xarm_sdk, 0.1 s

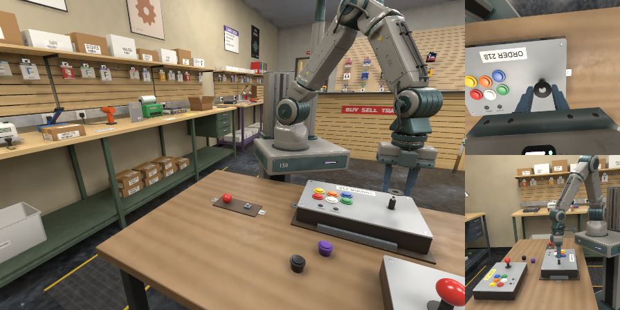R 476 137 121, 1 0 -100, 57 82 1, 37. Base. Camera 929 -352 391, -95 10 -31, 11 99 -2
arm.set_servo_cartesian([475.9, 136.9, 121.0, 179.7, 0.3, 145.5])
arm.set_gripper_position(287)
base.move(0.0, 0.0, 0.0)

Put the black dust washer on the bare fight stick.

arm.set_servo_cartesian([475.7, 135.6, 117.4, 179.7, 0.4, 145.5])
arm.set_gripper_position(255)
